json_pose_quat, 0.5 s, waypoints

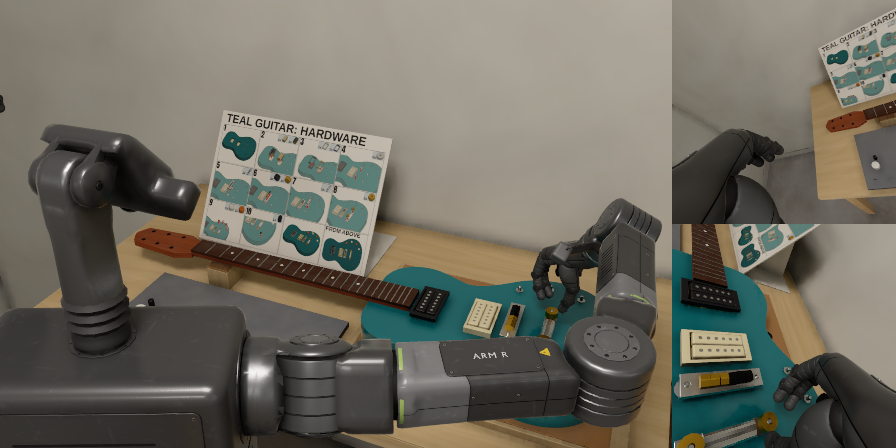R 415 -619 101, 0 0 -100, 91 40 0, 29, tips 15 25 124, 24 69 125, 6 68 125, -10 40 66, -21 38 59. L 388 268 461, 1 -1 -100, -100 0 -1, 96, tips 15 12 123, 21 -106 124, 4 -106 125, -13 -107 122, -28 -104 102. Base. Camera -529 -263 817, 86 2 -51, 1 -100 -2
{"right": {"position": [0.415, -0.619, 0.101], "rotation": [0.001, 0.546, 0.838, 0.000], "gripper": 0.029, "thumb": [0.015, 0.025, 0.124], "index": [0.024, 0.069, 0.125], "middle": [0.006, 0.068, 0.125], "ring": [-0.010, 0.040, 0.066], "little": [-0.021, 0.038, 0.059]}, "left": {"position": [0.388, 0.268, 0.461], "rotation": [0.000, 0.707, -0.707, 0.005], "gripper": 0.096, "thumb": [0.015, 0.012, 0.123], "index": [0.021, -0.106, 0.124], "middle": [0.004, -0.106, 0.125], "ring": [-0.013, -0.107, 0.122], "little": [-0.028, -0.104, 0.102]}, "base": [0.000, 0.000, 0.000]}

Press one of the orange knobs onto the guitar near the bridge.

{"right": {"position": [0.399, -0.443, 0.106], "rotation": [0.003, 0.479, 0.878, -0.001], "gripper": 0.035, "thumb": [0.015, 0.022, 0.124], "index": [0.024, 0.072, 0.125], "middle": [0.006, 0.072, 0.125], "ring": [-0.010, 0.040, 0.065], "little": [-0.021, 0.039, 0.059]}}
